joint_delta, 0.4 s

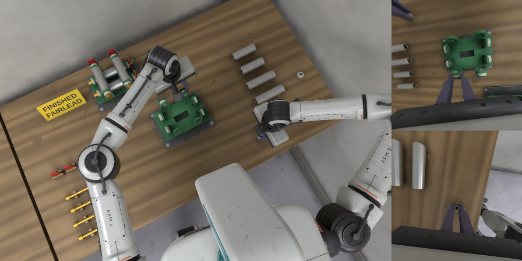R joints 108 54 -126 125 -93 67 -30, 359 -234 21, -1 -1 -100, -99 -15 1, 14. L joints 92 3 -93 53 98 -81 -121, 577 -19 99, 2 -16 -99, -16 97 -16, 23. Torso joints 376. Base. Camera 187 57 1128, 23 -7 -97, -32 -95 -1

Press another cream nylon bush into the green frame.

R499499500499500500499486 L495482504458503488466477 B499500500
